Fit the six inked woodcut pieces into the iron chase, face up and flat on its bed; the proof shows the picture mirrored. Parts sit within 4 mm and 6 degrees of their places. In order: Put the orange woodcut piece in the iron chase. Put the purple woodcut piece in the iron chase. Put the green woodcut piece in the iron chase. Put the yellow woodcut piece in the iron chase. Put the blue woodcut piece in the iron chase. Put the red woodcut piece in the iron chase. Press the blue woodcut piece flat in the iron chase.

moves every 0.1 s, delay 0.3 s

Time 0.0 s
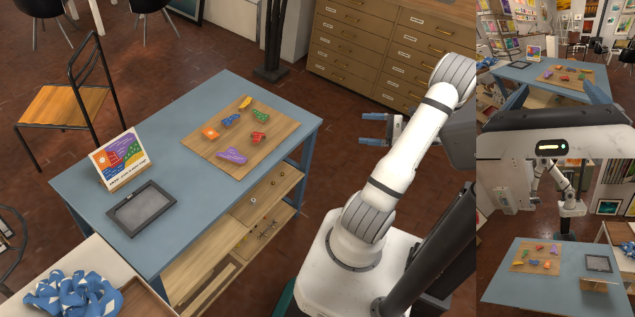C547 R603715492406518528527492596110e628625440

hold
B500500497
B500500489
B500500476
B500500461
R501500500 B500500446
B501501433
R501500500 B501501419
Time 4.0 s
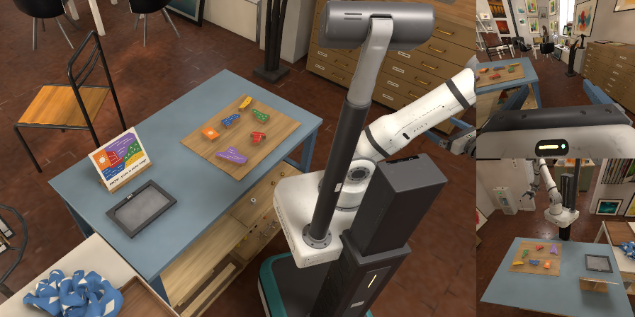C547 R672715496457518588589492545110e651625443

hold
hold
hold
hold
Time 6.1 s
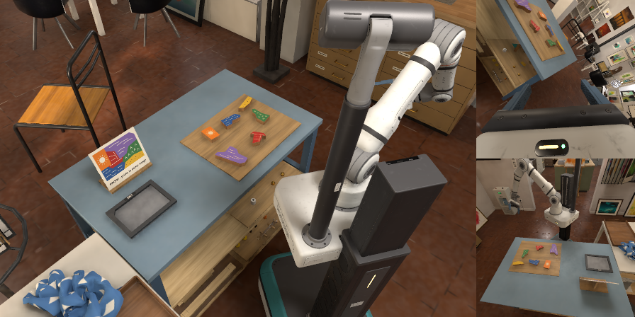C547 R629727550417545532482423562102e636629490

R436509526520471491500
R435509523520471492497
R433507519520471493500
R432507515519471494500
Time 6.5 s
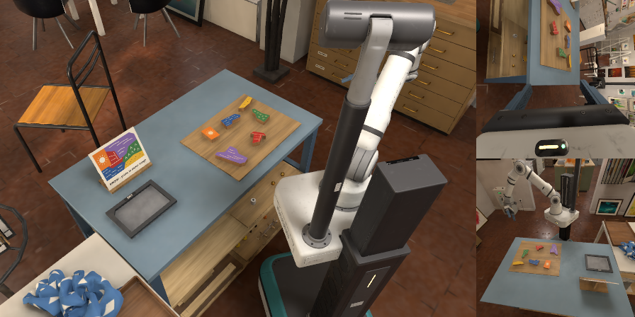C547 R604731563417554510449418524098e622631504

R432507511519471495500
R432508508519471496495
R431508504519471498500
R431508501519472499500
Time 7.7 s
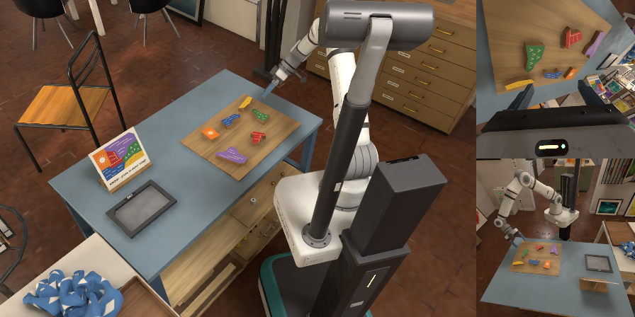C547 R520742569440575470490457410090e569637518

R437512471515473504500
R440514469514474505500
R449517471512478505500
R459517475509482504500
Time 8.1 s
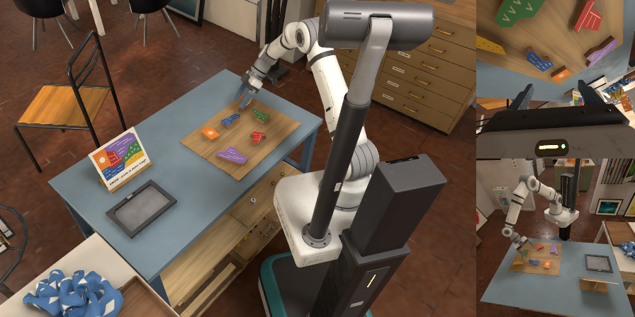C547 R493746559450579466529478407090e552640514

R473517482506487503500
R484515489504492502500
R493511495
R498506498
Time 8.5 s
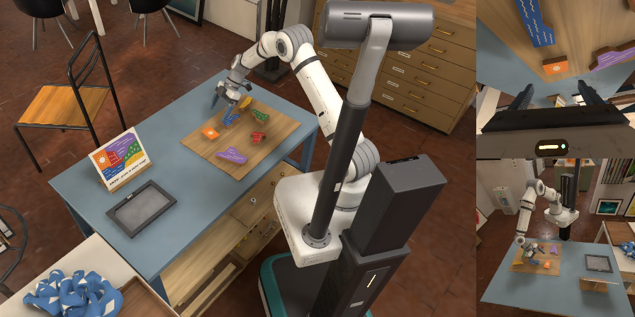C547 R471753547456582464559496420090e538645510

hold
hold
hold
hold
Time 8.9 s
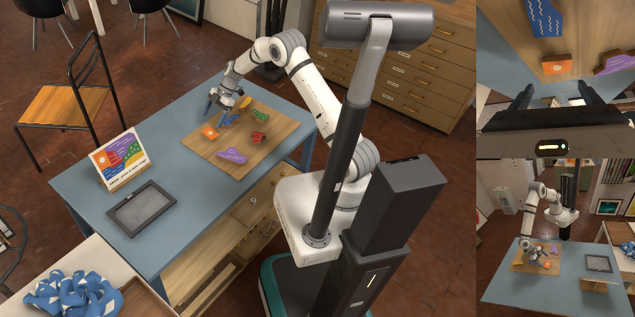C547 R467758544458583463565500424090e534648510

hold
R497508494
R494518488
R494526488
R496527493
R499525497
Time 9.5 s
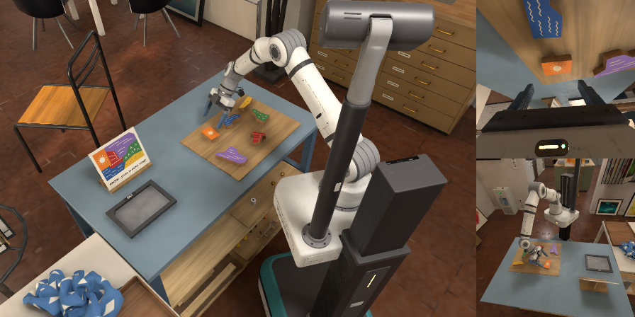C547 R467759544457583464565500424090e534648510

R500520499
R500512499
R500505500
R500502500
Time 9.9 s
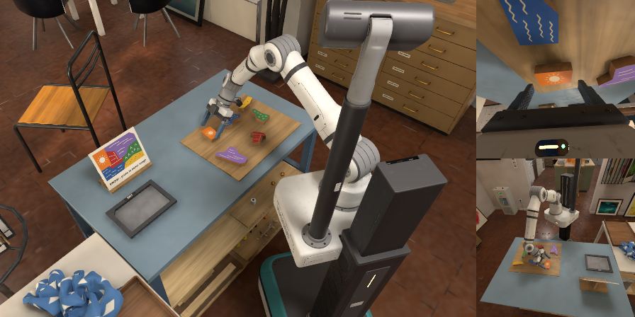C547 R465769540458583463565500424090e530654511

hold
hold
hold
R500499500500499500474
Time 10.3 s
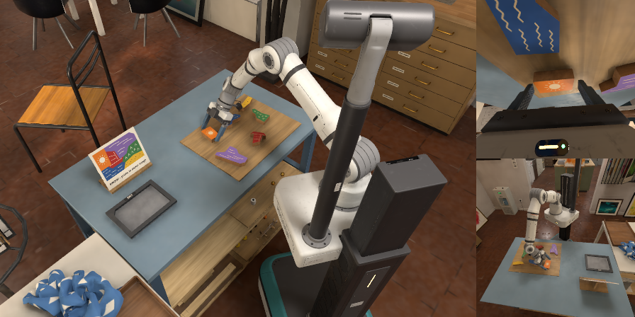C547 R465773540457583463565500424090e529656512

hold
hold
hold
hold
hold
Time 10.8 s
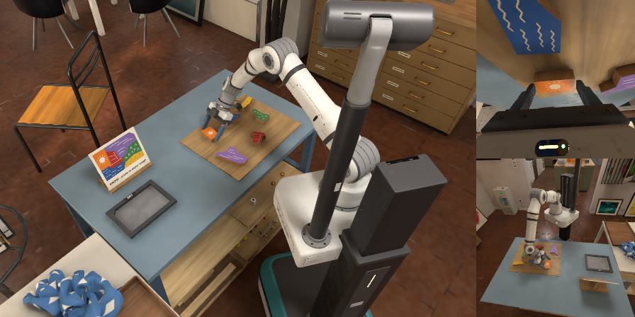C547 R465773540458583463566500424078e529657512

R500495500
R500486499
R496477493500500500490
R489474483
R481477471500499500500
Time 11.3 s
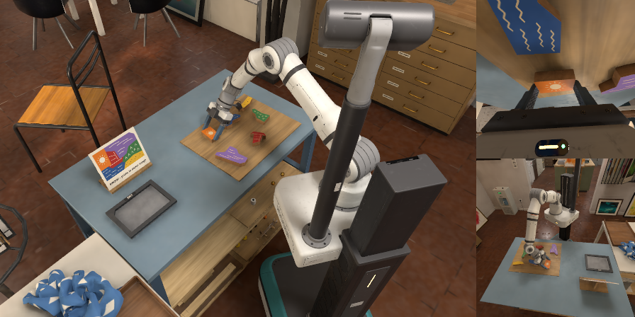C547 R465772540458583463566500424070e529656512

R474482462500498500500
R472487457500497500500
R471490456500497500500
R471493455500498500500
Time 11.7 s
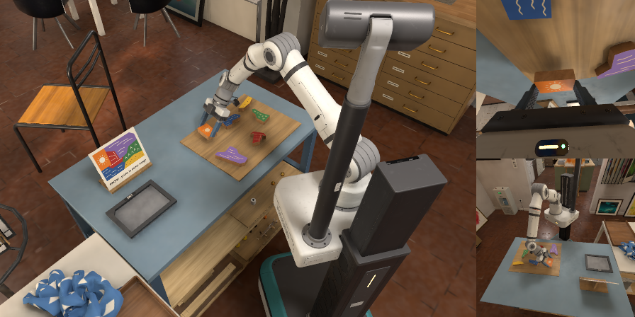C547 R461763534458583463566500425070e529649506

R470495455500498500500
R470497455500497500500
R470498455500497501500
R471499455499498501500
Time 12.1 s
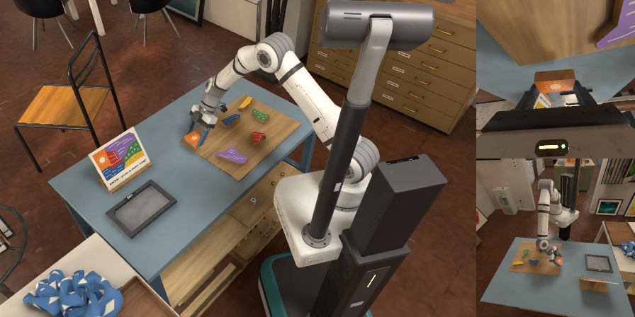C547 R449759516459583462568500427070e523644495

R471500455499497500500
R470502456500497500500
R470504455500497500500
R471505455
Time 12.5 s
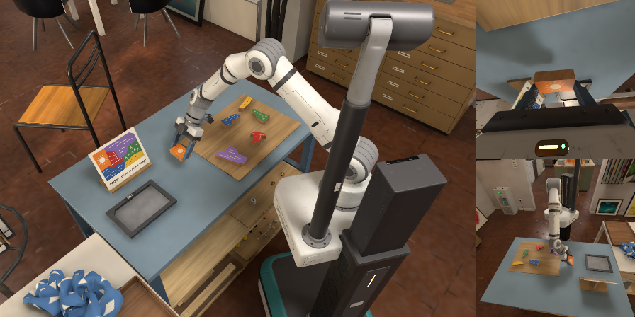C547 R437758497461583460571500430070e516643485

R471506456500498500500
R473509458500498501500
R476511463500498501500
R482512472500498500500
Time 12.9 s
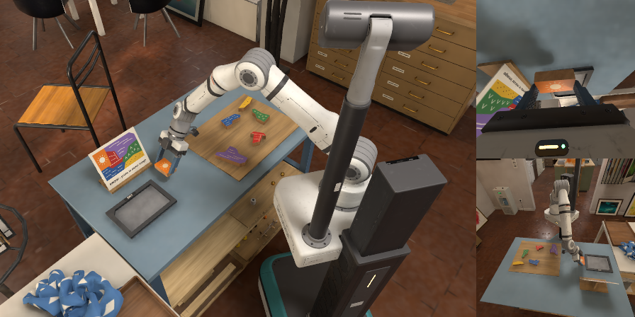C547 R425760478463583459574500432070e508646475

R488511482
R493510490
R497507495
R499504498
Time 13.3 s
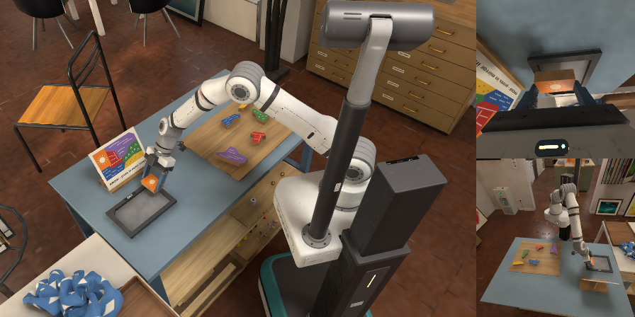C547 R416764463464583458576500435070e502652467

R500501500
hold
hold
hold
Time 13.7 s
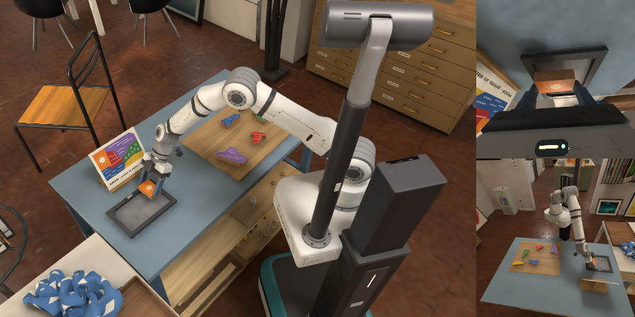C547 R414768460464583458576500435070e500655466

hold
R500503502
R500506504
R500506503
R501504501
R501505499
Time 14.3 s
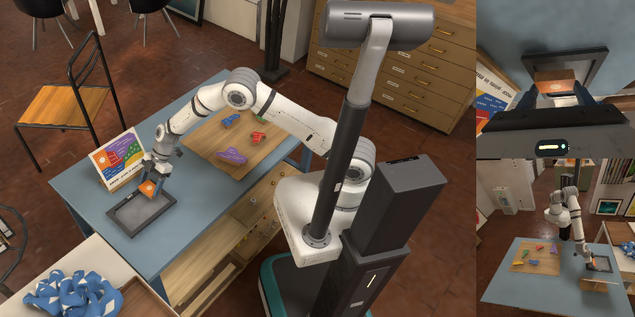C547 R414768460464583458576500435070e500655466

R501508500
R500509503
R500507505
R500504504
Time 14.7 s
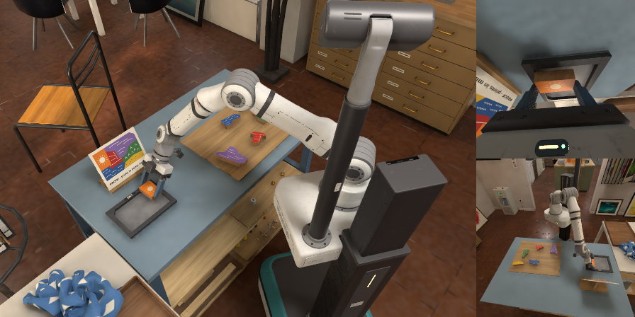C547 R414771461464583458576500435070e499657467

R500502503
R500501502
hold
hold
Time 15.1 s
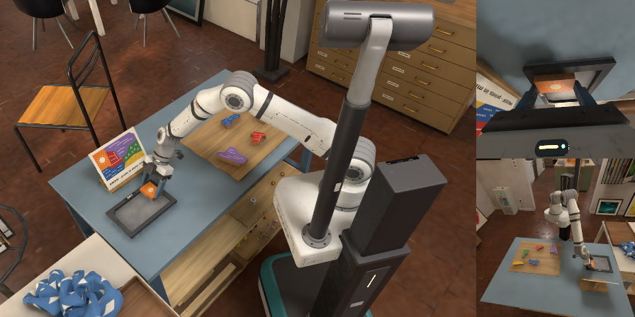C547 R414773462464583457576500435070e498659468

R500500502500501500512
hold
hold
hold
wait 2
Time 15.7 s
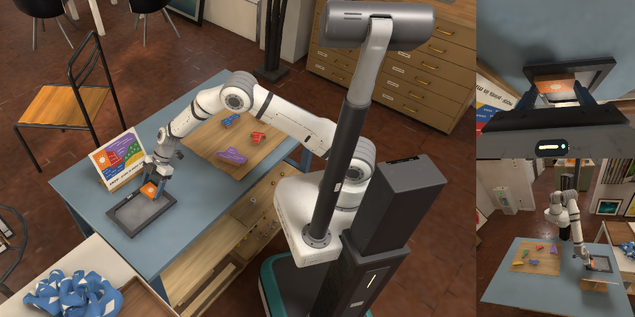C547 R414773462464583457576500435075e498659468

R500497500
R500490500
R504483502
R509478505
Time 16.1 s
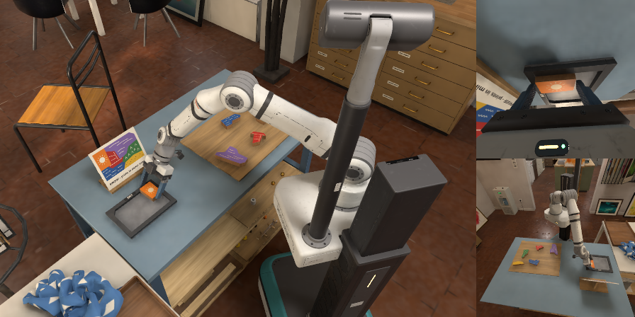C547 R414773463464583457576500435082e498659468

R520477511500499500508
R533478518501499500500
R543482523501499499514
R548486526
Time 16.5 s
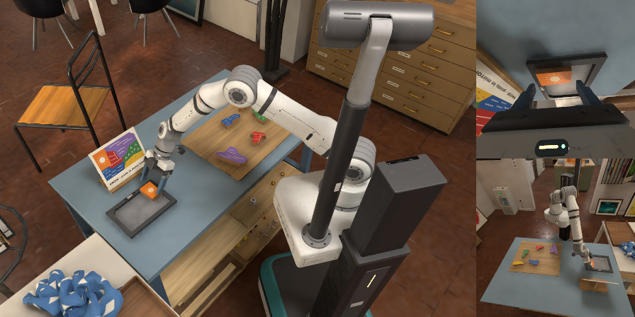C547 R416766464463583458576500435082e500654468

R548490526500500499508
R549493527501500499500
R549495527501499499505
R549496527
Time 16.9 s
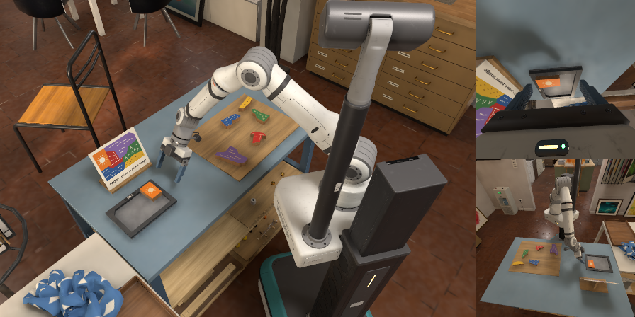C547 R434759474464583458576500435100e510642473

R549498527501499499504
R549499527
R549500527
R549502527501499498500
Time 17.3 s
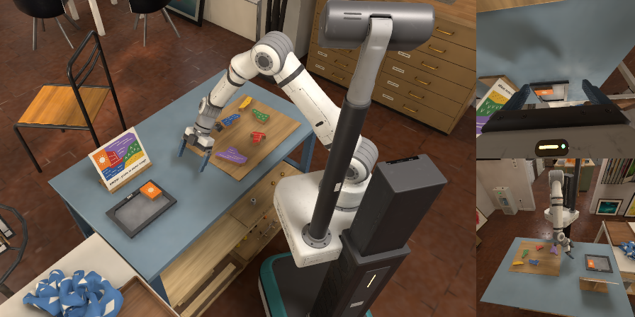C547 R453757485465584459576500436110e520634479

R549504527
R549506526
R546508525
R541510522501500499500
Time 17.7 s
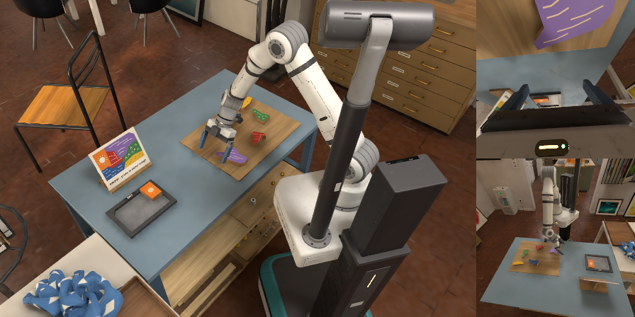C547 R473758497466585459577500436110e530630487

R532512517
R521512512
R511511507
R505508503
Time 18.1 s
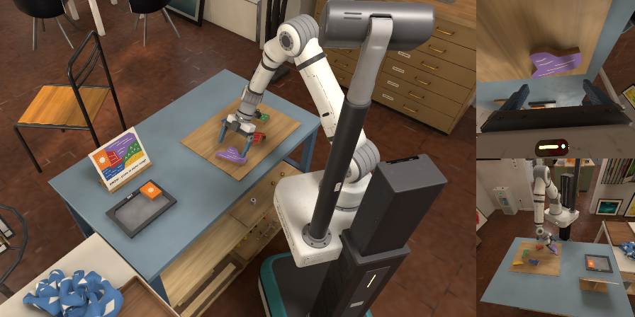C547 R491761506467585460577500436110e539629495

R502504500
hold
hold
hold
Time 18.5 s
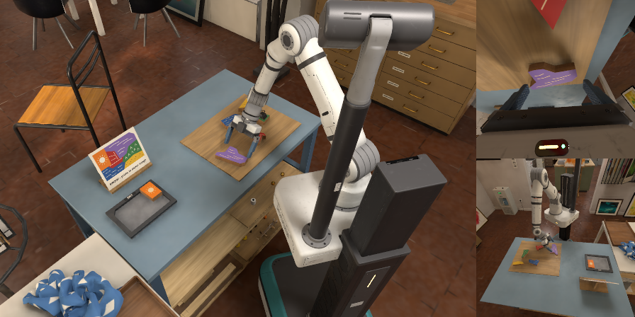C547 R496765509467586460577500436110e541632499

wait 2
R497504497
R494508494
R494512493
R496514495
R499513497
